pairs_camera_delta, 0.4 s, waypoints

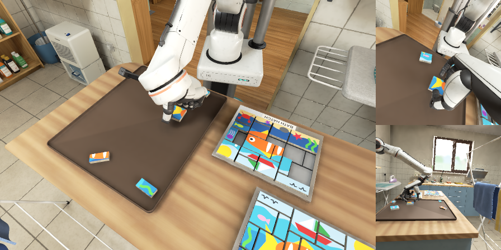R -44 -51 686, -15 55 82, 44 -70 56, 30, tips 23 30 157, 23 102 158, 9 62 105, -14 57 94, -30 55 85. Base. Camera 526, 0 -63 -78

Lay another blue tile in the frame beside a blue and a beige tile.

position x=+2 y=+8 z=+11 grip=+1 thumb thumb_x=-1 thumb_y=+0 thumb_z=-1 index index_x=+0 index_y=+0 index_z=+0 middle middle_x=+0 middle_y=+1 middle_z=-1 ring ring_x=+0 ring_y=+0 ring_z=-1 little little_x=+0 little_y=+0 little_z=+0 | base forward=+0 left=+0 turn_left=+0.0
